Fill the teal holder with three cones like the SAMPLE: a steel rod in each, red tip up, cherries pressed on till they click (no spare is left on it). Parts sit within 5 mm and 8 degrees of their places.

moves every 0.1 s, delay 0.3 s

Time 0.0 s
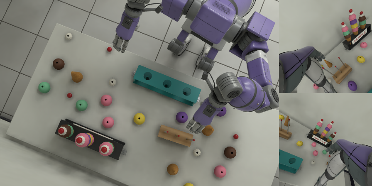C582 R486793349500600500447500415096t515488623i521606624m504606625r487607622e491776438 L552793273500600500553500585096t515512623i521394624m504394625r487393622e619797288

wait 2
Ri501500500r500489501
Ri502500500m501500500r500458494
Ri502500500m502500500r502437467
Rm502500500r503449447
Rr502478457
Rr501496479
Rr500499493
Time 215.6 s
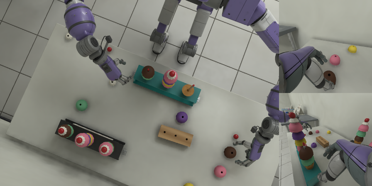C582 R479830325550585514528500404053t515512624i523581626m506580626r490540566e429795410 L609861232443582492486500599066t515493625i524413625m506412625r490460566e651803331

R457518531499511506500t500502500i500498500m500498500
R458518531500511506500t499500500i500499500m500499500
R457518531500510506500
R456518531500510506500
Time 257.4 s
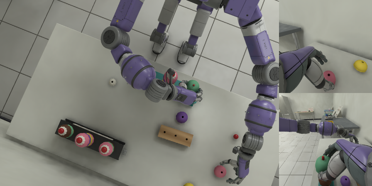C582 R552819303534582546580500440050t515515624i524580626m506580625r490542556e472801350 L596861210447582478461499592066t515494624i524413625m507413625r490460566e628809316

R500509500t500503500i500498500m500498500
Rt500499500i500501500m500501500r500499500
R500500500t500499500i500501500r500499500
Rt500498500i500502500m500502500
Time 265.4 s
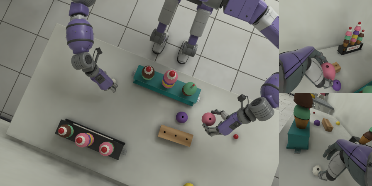C582 R461862317514598511561500421046t515516624i524577625m506577625r490540566e435809403 L569818271451582529551500586051t515487624i524422625m506420625r490458556e655792332

L483472536501517500500
L486477529501514500500
L491486516501509501500
L496494506
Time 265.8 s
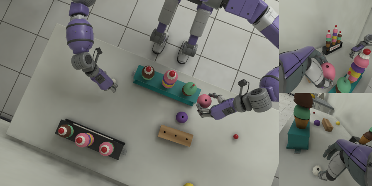C582 R461862317514599511561500421046t515516624i524577625m506577625r490540566e435809403 L562805289461582541572500569051t515487624i524422625m506420625r490458556e655789330

hold
hold
L493501508
L486502517t499488499r500499499
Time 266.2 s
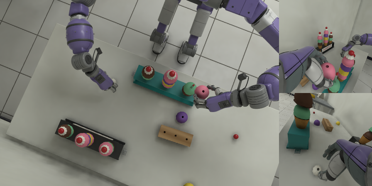C582 R461862317514599511561500421046t515516624i524577625m506577625r490540566e435809403 L559800295465582545579500561051t515487624i524422625m506420625r490458556e652789328

L483503521
L486503518
L491504512
L496505505
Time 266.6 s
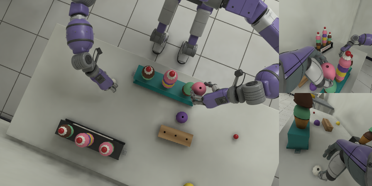C582 R461862317514599511561500421046t515516624i524577625m506577625r490540566e435809403 L556801299465582546579500561051t514487625i524422625m506420625r490457556e652790327

L499506500
L500506499
L501506500
L501505500t502488499
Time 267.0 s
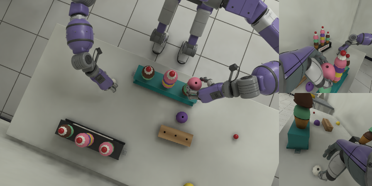C582 R461862317514599511561500421046t515516624i524577625m506577625r490540566e435809403 L552803303465582546579500561051t513487625i524422625m506420625r490457555e652790327

hold
hold
hold
L499509500
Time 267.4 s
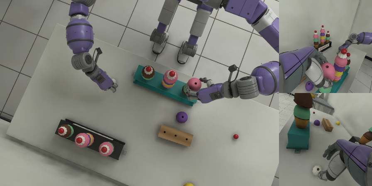C582 R461862317514599510561500421046t515516624i524577625m506577625r490540566e435809403 L553805303465582546579500561051t514487625i524422625m506420625r490457555e652791328

L499519500
L499529500
L500532500
L500528501
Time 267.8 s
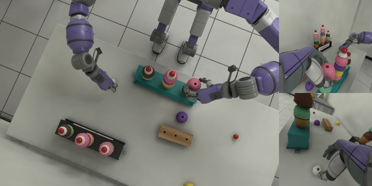C582 R461862317514599510561500421046t515516624i524577625m506577625r490540566e435809403 L552807303465582546579500561051t514487625i524422625m506421625r490457555e652791328

L500519501t500491499i500504499m500504499
L500510500t500497500i500501500m500501500
Lt500501500i500499500m500499500
Lt500501500i500499500m500499500
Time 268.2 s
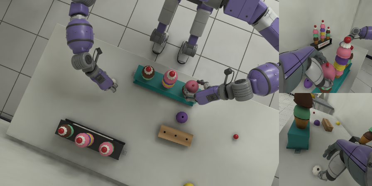C582 R461862317514599510561500421046t515516624i524577625m506577625r490540566e435809403 L552819303465582546579500561051t514487625i524422625m506421625r490457555e654794330

Lt500502500i500498500m500498500
Lt500502500i500497500m500498500
Lt500504500i500494500m500496500r500501502
Lt501503500r500501505
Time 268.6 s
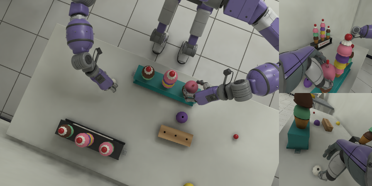C582 R461862317514599511561500421046t515516624i524577625m506577625r490540566e435809403 L552821303465582546579500561054t514489625i524420625m506419625r490457555e654794331

Li500497500r500501505
Lt501500500r500501505
Lr500501505
Lr500501505
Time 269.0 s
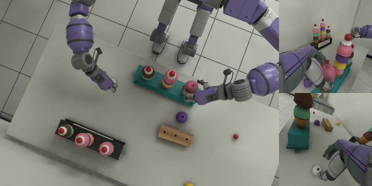C582 R461862317514599511561500421046t515516624i524577625m506577625r490540566e435809403 L552821303465582546579500561062t514492625i524415625m506415625r490458559e654794331

Lr500501503
hold
hold
R494501497 L508494490
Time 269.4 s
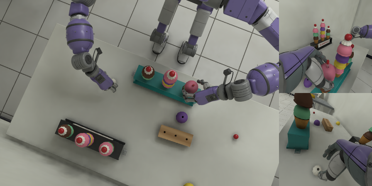C582 R461862317514599510561500421046t515516624i524577625m506577625r490540566e435809403 L552821303465582546579500561062t515492625i524415625m506415625r490459565e654794331

R490501495 L517489479
R492501496 L525489471499498499500r500500501e504491502
L528494470498497499500t500498500i500503500m500503500e504492503
L532505471497495497500t500492500i500508500m500508500e508492508
L535518472496493496500t500489500i500512500m500512500
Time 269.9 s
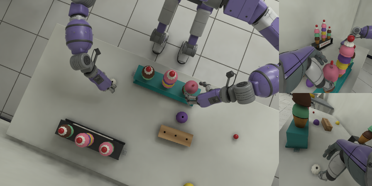C582 R459862316514598511561500421046t515516624i524577625m506577625r490540566e435809402 L556818299465582546579500561062t515492625i524415625m506415625r490460566e654794331

R500500500500499500500 L536526474495491495500t500489500i500507500m500505500
L536528474494491494500t500497500i500505500m500505500
L535528475494491494500t500497500i500503500
L535529475494491494500t500498499m500503499r500500499
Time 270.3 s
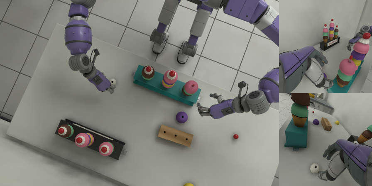C582 R458862316514598510561500421046t515516624i524577625m506577625r490540566e435809401 L568820287465585540575500567048t515485625i524422625m506422626r490460566e657790334

L536530475495490493500t500499500m500501500
L536529475495490493500t500499500
L535529475495490493500
L534528476495491493500r500500501
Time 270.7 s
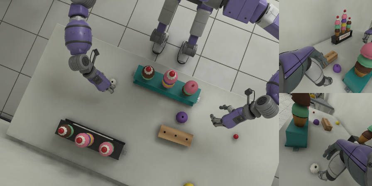C582 R458862316514598511562500422046t515516624i524577625m506577625r490540566e435809401 L583832275467590528565500576037t515480625i524427625m506427625r490460566e661789338

L534529476496491493500
L534528475496491493500
L534529475496491493500
L533527476496491493500
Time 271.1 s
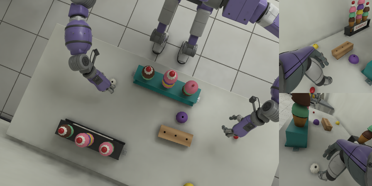C582 R458862316514598511562500421046t515516624i524577625m506577625r490540566e435809401 L598844264472594518554500584036t515479625i524428625m506427625r490460566e661789339

L529524479497492494500
L522519484497494495500
L512511491498496497500
hold
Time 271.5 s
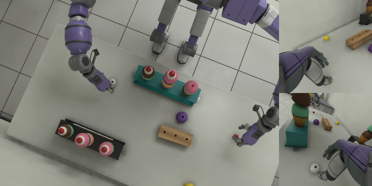C582 R458862316514598511562500421046t515516624i524577625m506577625r490540566e435809401 L612856254480597510543500590036t515479625i524428625m506427625r490460566e659794338

hold
hold
R503511502
R505521504
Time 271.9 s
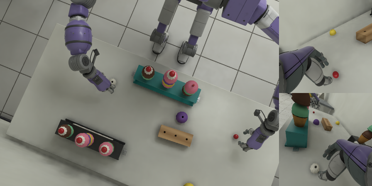C582 R458862316514598511562500421046t515516624i524577625m506577625r490540566e435809401 L618862249483598507537500593036t515479625i524428625m506427625r490460566e658796336

R506525505
R505521504
R505519504
R505515503
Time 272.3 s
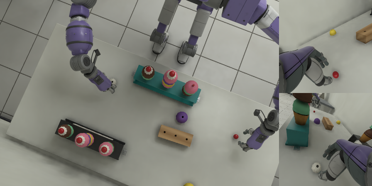C582 R459866317514598511562500421046t515516624i524577625m506577625r490540566e436811402 L618861249484598506537500593036t515479625i524428625m506427625r490460566e658796336

R503509502
hold
hold
Rt500502500i500497500m500498500
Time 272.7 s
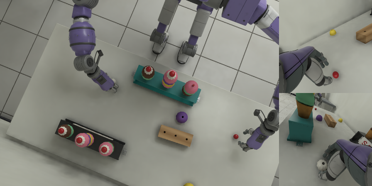C582 R461874318514598511562500421046t515516624i524577625m506577625r490540566e437814402 L618861249484598506537500593036t515479625i524428625m506427625r490460566e658796336

Rt500504500i500495500m500495500
Ri500495500
Rt500504500i500495500m500495500
Rt500503500i500495500m500496500
Rt500503500i500495500m500496500
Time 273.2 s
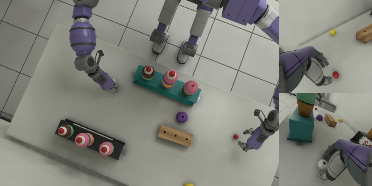C582 R462875318514599510562500421042t515518624i524575625m506576625r490540566e437815403 L618861249484598506537500593036t515479625i524428625m506427625r490460566e658796336

Rt500503500i500495500m500496500
Rt500503501i500495500m500496501
Rt500503501i500494500m500496501
Rt500499500i500500499m500496500
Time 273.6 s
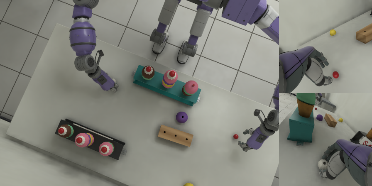C582 R462875318514598510562500421032t515522624i524568625m506570625r490540566e437815403 L618861249484598506537500593036t515479625i524428625m506427625r490460566e658796336

Rm500494500
Rt500505499i499497499m500499499
Rt500511498i499494499m500498499r500500498
Rt501513498i499494500r500500497
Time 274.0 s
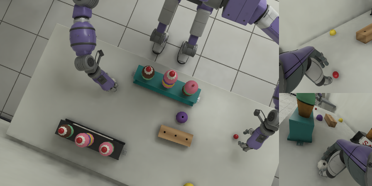C582 R462875318514599510562500421029t515522625i524565626m506566626r490540566e437815403 L618861249484598506537500593036t515479625i524428625m506427625r490460566e658796336

R500499500t501510498
R501486499t501510498m500497499r500500497
R504471497r500500497
R512461489500499500500i499493498
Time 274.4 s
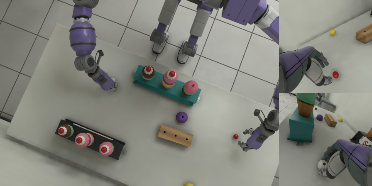C582 R461875318514599511562500421027t515523624i524565625m506566625r490540565e437815403 L618861249484598506537500593036t515479625i524428625m506427625r490460566e658796336

R522460480500498500500r500500497e500489479
R531463472500497500500e505491469 Le500497499
R536468470500496500500e509493465
R539469471500496500500r500501498
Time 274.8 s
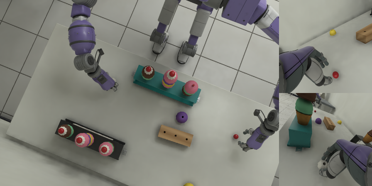C582 R463865317513599511562500422026t515524624i524565626m506566625r490540561e436812402 L618861249484598506537500593036t515479625i524428625m506427625r490460566e658796336

R540469474500496500500
R541468476500496500500
R542468479500496499500
R543467482499497499500
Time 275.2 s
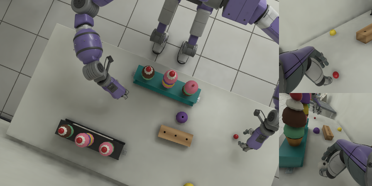C582 R477851305513599512566500425026t515524624i524565626m506566625r490541559e439808388 L618861249484598506537500593036t515479625i524428625m506427625r490460566e658795336

R545467485499497500500
R547467489500496500500
R547467493500496500500e519483472
R546468497500496500500e518482475
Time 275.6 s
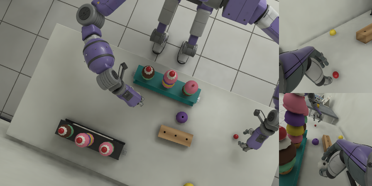C582 R495837296513598512570500429026t515524624i524565626m506566625r490541557e446805373 L618861249484598506537500593036t515479625i524428625m506427625r490460566e658795336

R547468500500496500500e520482476
R549468504500496500500
R547469506499496499500
R548469509499496499500
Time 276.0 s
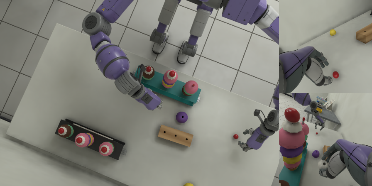C582 R514824292512599513574500433026t515524624i524565626m506566625r490541557e454798361 L618861249484598506537500593036t515479625i524428625m506427625r490460566e658795336

R545470511500497500500
R539474510500497500500
R532480509500497499500
R517490505
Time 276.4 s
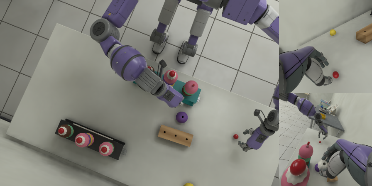C582 R534810294511599513578499437026t515524624i524565626m506566625r490541557e463792352 L618861249484598506537500593036t515479625i524428625m506427625r490460566e658795336

hold
R500500500500500500500
Rt502509499r500501500
R501500501
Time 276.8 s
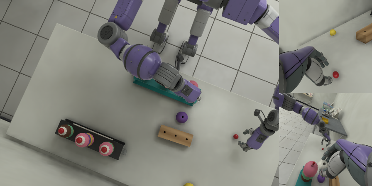C582 R547802298511598513580499440026t515524624i524565626m506566625r490541557e470787347 L618861249484598506537500593036t515479625i524428625m506427625r490460566e658795336

R505500505
R509501510
R511502513
R510502513
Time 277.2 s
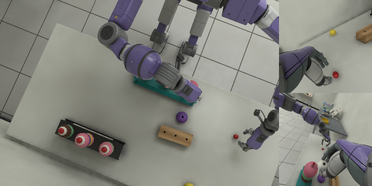C582 R548802298511598514580500440026t515524625i524564626m506566625r490542557e470787347 L618861249484598506537500593036t515479625i524428625m506427625r490460566e658795336

R506503508
R502505502e498500501
R500506500
R500506500
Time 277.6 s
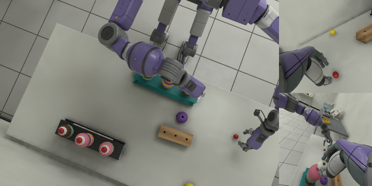C582 R552803303511599513580499440026t515524625i524564626m506566625r490542557e471787347 L618861249484598506537500593036t515479625i524428625m506427625r490460566e658795336

R500506500
R500505500
hold
hold
